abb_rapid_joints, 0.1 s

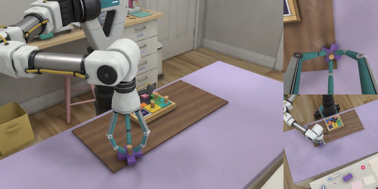R joints 91 54 -86 90 -93 90 -110, 571 -265 46, -1 0 -100, 83 -56 -1, 30, tips 0 -22 199, 18 11 199, -18 11 199. Torso joints 273. Camera 1094 -602 590, -69 52 -51, 62 79 -4
MoveAbsJ [90.7,54.4,-85.6,90.3,-93.1,90.5,-110.3], vmax, fine, tool0;
g_MoveTo 30.0;
Set_thumb [0.0,-21.6,199.3];
Set_index [18.3,10.8,199.5];
Set_middle [-18.4,10.9,199.0];
Set_torso [273.0];

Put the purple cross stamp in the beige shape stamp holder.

MoveAbsJ [90.7,54.3,-85.7,90.2,-93.7,90.2,-110.6], vmax, fine, tool0;
g_MoveTo 30.2;
Set_thumb [0.0,-21.1,199.2];
Set_index [17.9,10.9,199.3];
Set_middle [-18.6,10.9,199.0];
